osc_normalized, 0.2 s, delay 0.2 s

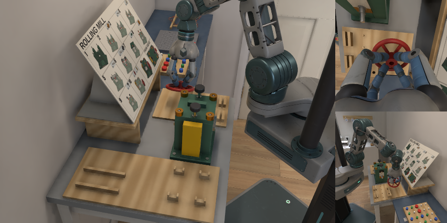R 444 231 109, -16 22 -96, 99 5 -16, 23, tips 0 -20 157, 22 0 157, 0 22 157, -21 0 157. Base. Camera -390 921 849, 62 -46 -63, -60 -80 0

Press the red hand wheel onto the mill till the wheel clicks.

[-0.083, -0.011, -0.008, 0.233, 0.144, 0.043, 0.89, 0.000, 0.000, 0.000, 0.000, 0.000, 0.000, 0.000, 0.000, 0.000, 0.000, 0.000, 0.000, 0.000, 0.000, 0.000]
